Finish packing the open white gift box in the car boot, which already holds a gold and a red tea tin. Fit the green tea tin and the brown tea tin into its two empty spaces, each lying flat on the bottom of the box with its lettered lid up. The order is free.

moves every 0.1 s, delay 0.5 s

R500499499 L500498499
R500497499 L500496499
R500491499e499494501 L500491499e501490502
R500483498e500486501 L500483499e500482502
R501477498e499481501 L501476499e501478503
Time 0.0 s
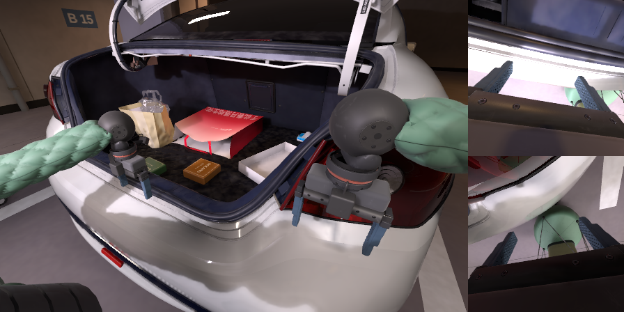C530 R544580314500600500586500449110e664539278 L422608379500600500586500449110e326584305

R501473498e499479501 L501473498e501478504
R500475499e499480502 L500474499e501477503
R500477499e499480502 L500476499e501476503
R500478499e499481502 L500477499e500476503
R500481499e499484502 L500481499e500479502
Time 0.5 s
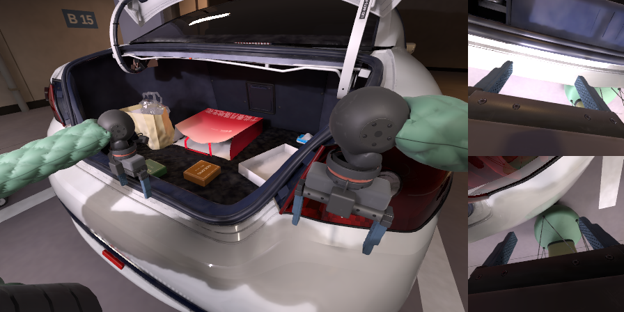C530 R544579314500600500586500449110e664539278 L422607379500600500586500449110e326584305

R500482499e499485502 L500481499e501481502
R501480499e499483502 L501479499e501479503
R501478499e499481502 L501477499e501477503
R500480498e499482502 L500479499e500476501
R500485498e499485502 L500485499e500477500
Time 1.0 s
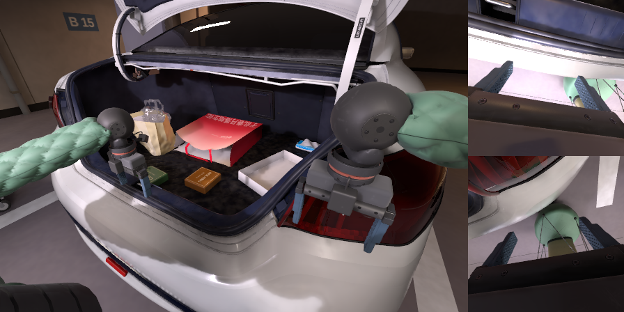C530 R544578314500600500586500449110e664539278 L422605379500600500586500449110e326584305

R500491499 L500492498e500486501
hold
L500498499
hold
hold
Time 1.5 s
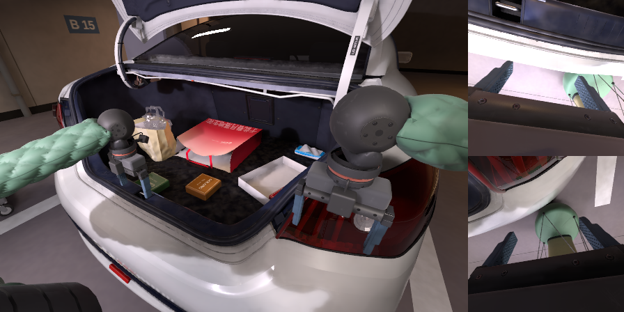C530 R544580314500600500586500449110e664539278 L422607379500600500586500449110e326584304

hold
hold
L501498499
hold
L501499500500499500500
L501500500
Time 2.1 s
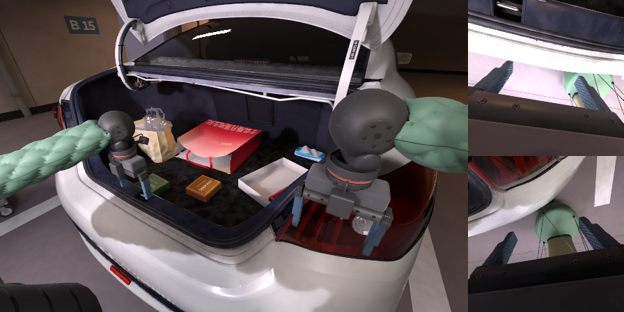C530 R544580314500600500586500449110e664539278 L422607379500600500586500449110e325584304

L502500500500499499500e502502504
L502500501500498499500e503504505
L502500502500498499500e502502505
L502501502500498499500e502500505
L503501502500497499500e503502506
L503501502500497499500e503501506
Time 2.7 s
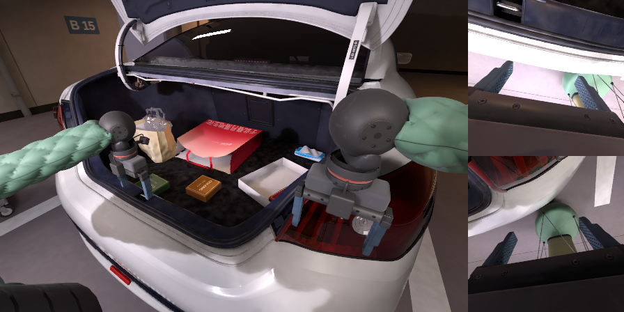C530 R544580314500600500586500449110e664539278 L422608379500600500586500449110e326584305

L504502502499497499500e503502507
R500499498 L504502503499497499500e504504508
L505502503500496499500e504503508
L505502503500496499500e503503507
L505502504499496498500e504503508
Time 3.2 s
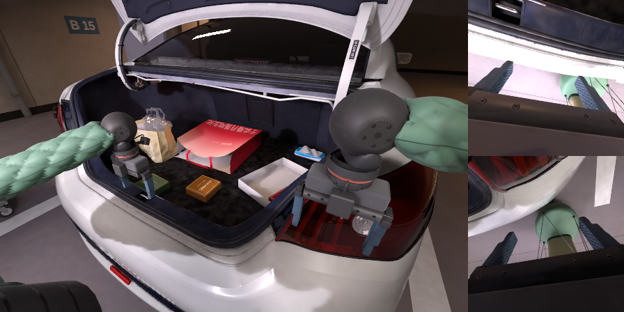C530 R544580314500600500586500449110e664539278 L423609381502600499589498454110e327586306

L505503505499496498500e504503508
L505503505499496499500e505504509
L506504505499496499500e506506510
L507504505499495499500e504504509
L507504505499495499500e505504510
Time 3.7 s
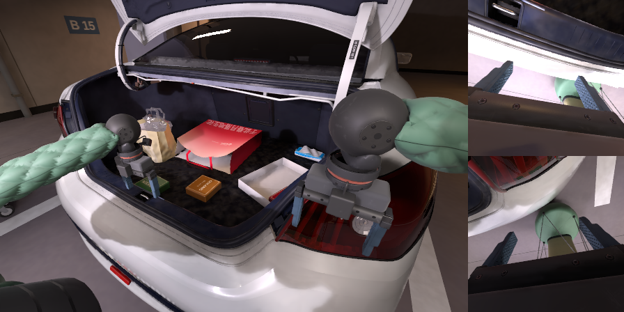C530 R544580314500600500586500449110e664539278 L426611383504600498591495460110e328589309

L508503506499495499500e504503510
L508504506499495498500e506504510
L509504507499494498500e505503510
L509503507499494499500e505503511
L509504507499494499500e507504512
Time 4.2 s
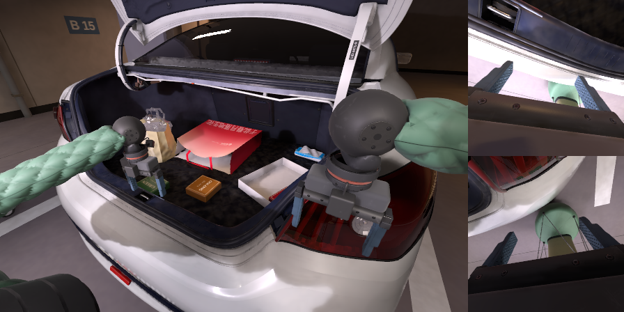C530 R544580314500600500586500449110e664539278 L429615387507600496594492468110e331593313

L509504507499494499500e507504512
L510504507499494499500e508503513
L510503507499494499500e507503512
L511503508499494499500e507501513
L511503508499494499500e508501514
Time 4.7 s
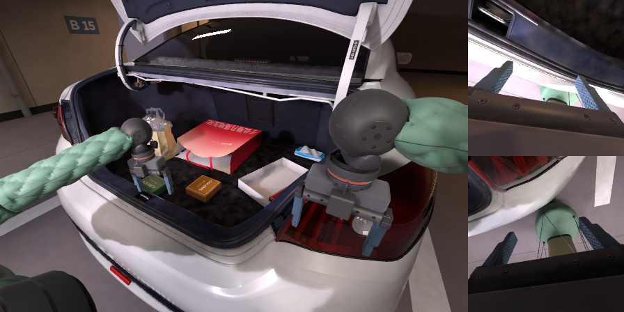C530 R544580314500600500586500449110e664539278 L433617391510599495597489477110e333595317

L511503509499494500500e508500515
L511503508499494500500e508500514
L511503508499494499500e508500513
L511502508499493499500e509500514
L511502509499493500500e509500515
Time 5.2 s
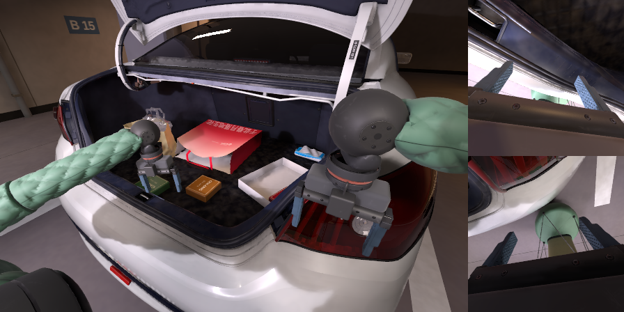C530 R544580314500600500586500449110e663539278 L439621396512599493599487490110e338599323

L512502509499494500500e510499516
L512502509499494500500e510499515
L511501509499493501500e510499515
L511501509499493501500e510499515
L511501509499493500500e510500514
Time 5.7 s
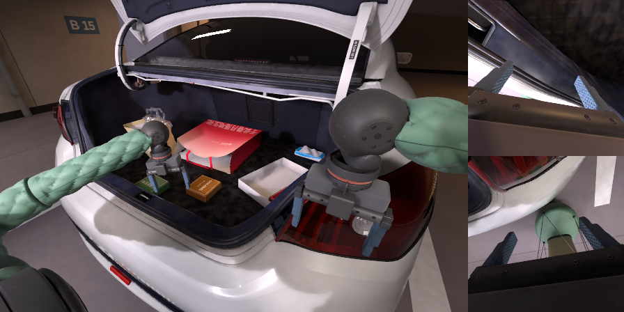C530 R544580314500600500586500449110e663539278 L444623401514599492599486501110e341600328

L511501509499493500500e510500514
L510500509500493501500e511500514
L510499509500493502500e511500514
L509499509500493501500e511501513
L509500510500493501500e510500513
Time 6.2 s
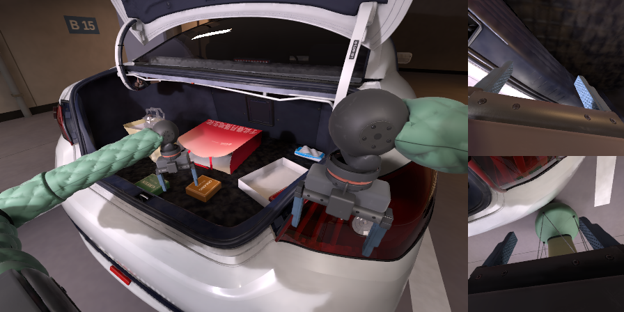C530 R544580314500600500586500449110e663539278 L450625406513599492598488514110e346599336

L509499509500493501500e512500514
L508498509500493501500e511499513
L508498509500493502500e511499513
L507498509500493502500e511499513
L507498510500493502500e510498512
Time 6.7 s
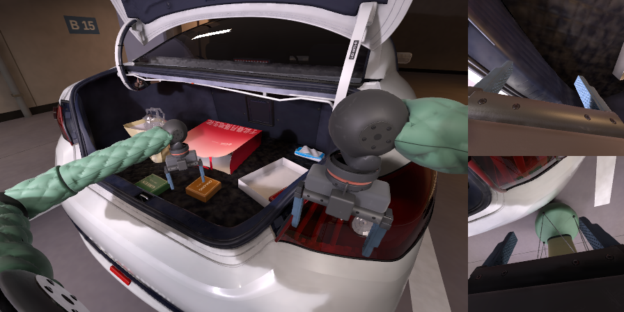C530 R544580314500600500586500449110e663539277 L456626412512599492595490528110e351596344

L506497510500493502500e510498512
L505496509500493501500e510498511
L505497509501493501500e509498510
L504497509501493502500e510496511
L504497509501493502500e510496511
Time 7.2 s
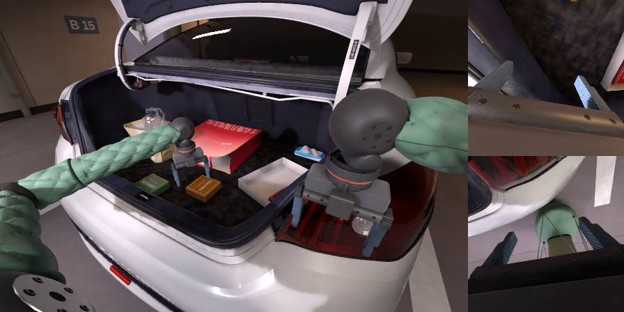C530 R544580314500600500586500449110e663539277 L460626418510599493591494541110e355592350

L504496509501493502500e509496510
L503496509501493502500e509496510
L502495509501493502500e508496509
L501496508501494502500e508495509
L501496508501494502500e507495508
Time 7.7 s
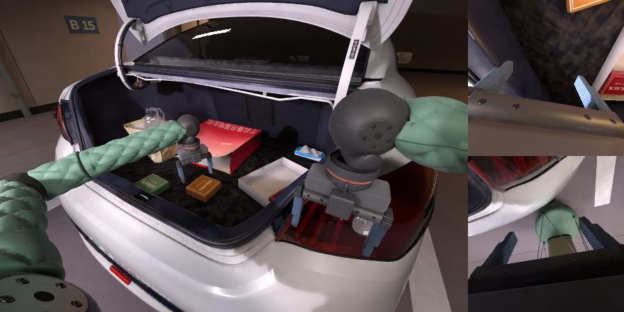C530 R544580313500600500586500449110e663539277 L463626423508600494586496552110e357589353

L501495508501494502500e509496509
L500495508501494502500e508496508
L500496507501494501500e507496507
L499495507501494501500e507496507
L499495507501494502500e507496507
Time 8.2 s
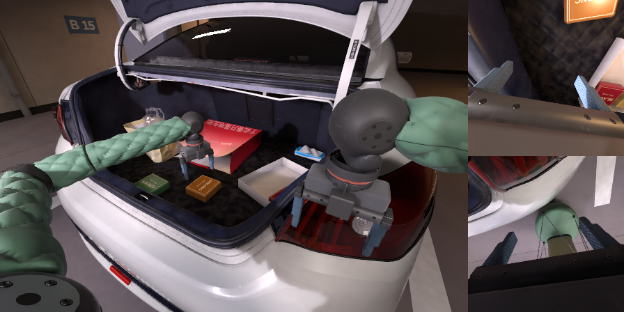C530 R544580313500600500586500449110e663539277 L464624429505600496578499562110e360585357

L499495507502495502500e507496507
L499495506502495501500e506496506
L498495506501495501500e506496506
L498495506501495501500e506496506
L498495505501495501500e505497505
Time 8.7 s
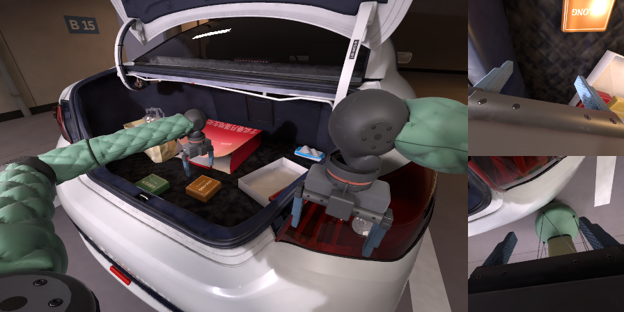C530 R544580313500600500586500449110e663539277 L464623434502600498571500571110e362580360

L498496504501496501500e507497506
L498495504501496501500e507497506
L499496504501496501500e507498506
L499496504501497501500e504499504
L498496503501497501500e506500505
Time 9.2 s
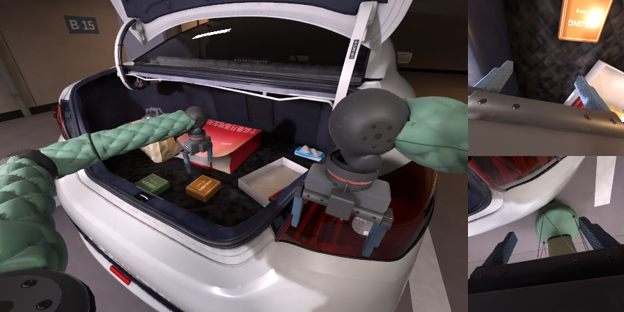C530 R544580313500600500586500449110e663539277 L463621438499600500563500578110e363576362

L498496502501497501500e506499505
L499496502501498501500e506498505
L499497502501498500500e506500505
L499497501501498500500e505502504
L499497501e505502504
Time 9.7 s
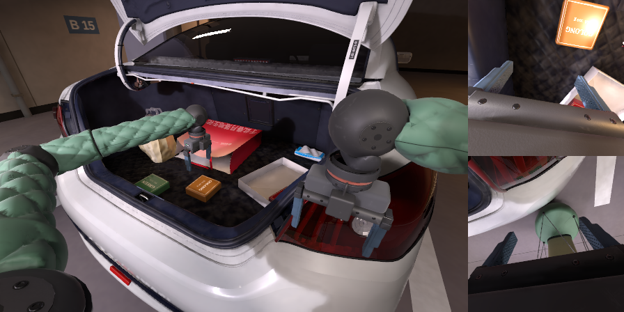C530 R544580313500600500586500449110e663539277 L462620441497600501557500582110e364573363

Le505501504
L500497500500499500500
L500498499
L500498499
hold
